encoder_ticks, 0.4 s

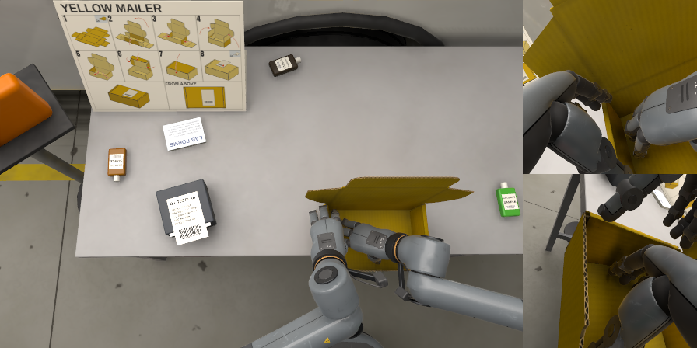R joints 55 39 -82 101 52 -39 19, 499 49 21, -5 -1 -100, 45 89 -4, 96, tips 17 -13 122, 29 107 123, 6 107 124, -18 107 121. L joints 18 48 -47 124 14 -74 78, 515 119 106, 2 -21 -98, -98 -18 1, 96, tips 17 13 122, 29 -105 124, 6 -107 125, -18 -107 121. Torso joints 677. Base. Camera 423 293 1014, 25 0 -97, 4 -100 1
2671,2491,1110,3196,2643,1604,2263,96,17,-13,122,29,107,123,6,107,124,-18,107,121,2255,2594,1518,3462,2207,1205,2940,96,17,13,122,29,-105,124,6,-107,125,-18,-107,121,677,0,0,2048

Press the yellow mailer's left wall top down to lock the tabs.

2679,2470,1104,3174,2657,1588,2263,96,17,-13,122,30,107,123,6,103,126,-18,107,121,2252,2611,1529,3450,2232,1233,2915,96,18,12,122,29,-107,124,6,-106,125,-18,-107,121,677,0,0,2048
